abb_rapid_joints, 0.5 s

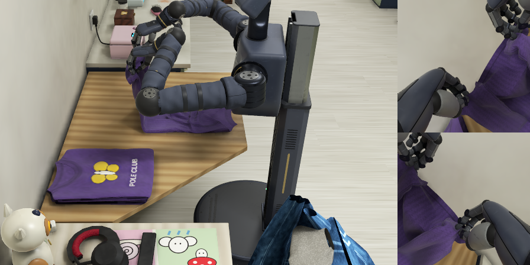R joints 87 63 -69 129 60 -69 41, 514 -185 980, 31 0 -95, 86 44 28, 0, tips 15 47 121, 26 55 125, 5 57 125, -12 51 122, -28 53 109. L joints 86 20 -70 122 41 -106 69, 494 2 981, 30 7 -95, -93 25 -28, 0, tips 15 -48 121, 19 -60 126, 4 -55 124, -12 -52 122, -28 -53 109. Torso joints 557. Base. Camera 127 1641 1859, 6 -82 -57, -100 -9 2
T_ROB_R: MoveAbsJ [87.0,63.1,-69.1,129.1,60.4,-68.6,40.9], vmax, fine, tool0;
T_ROB_R: g_MoveTo 0.0;
T_ROB_R: Set_thumb [14.9,47.5,120.7];
T_ROB_R: Set_index [26.4,54.8,124.7];
T_ROB_R: Set_middle [4.6,57.1,125.1];
T_ROB_R: Set_ring [-12.5,50.8,122.0];
T_ROB_R: Set_little [-28.0,53.2,109.4];
T_ROB_L: MoveAbsJ [85.8,19.7,-69.6,122.2,40.6,-105.6,68.7], vmax, fine, tool0;
T_ROB_L: g_MoveTo 0.0;
T_ROB_L: Set_thumb [15.1,-47.7,120.8];
T_ROB_L: Set_index [19.3,-60.1,125.9];
T_ROB_L: Set_middle [3.5,-55.5,124.3];
T_ROB_L: Set_ring [-12.1,-51.5,121.6];
T_ROB_L: Set_little [-27.8,-53.1,109.3];
Set_torso [557.2];
Set_base [0.0,0.0,0.0];

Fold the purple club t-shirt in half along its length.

T_ROB_R: MoveAbsJ [86.7,61.8,-69.2,126.4,60.2,-67.9,39.5], vmax, fine, tool0;
T_ROB_R: Set_thumb [19.4,71.4,107.1];
T_ROB_R: Set_index [20.1,38.4,116.9];
T_ROB_R: Set_middle [4.5,47.6,120.5];
T_ROB_R: Set_ring [-12.5,51.2,122.0];
T_ROB_R: Set_little [-27.9,53.2,109.4];
T_ROB_L: MoveAbsJ [85.7,19.9,-69.8,120.0,40.0,-103.8,67.2], vmax, fine, tool0;
T_ROB_L: Set_thumb [19.2,-72.1,106.8];
T_ROB_L: Set_index [19.7,-37.9,116.6];
T_ROB_L: Set_middle [4.2,-47.9,120.4];
T_ROB_L: Set_ring [-12.1,-52.3,121.6];
T_ROB_L: Set_little [-27.7,-53.5,109.3];
Set_base [-12.4,0.0,0.0];
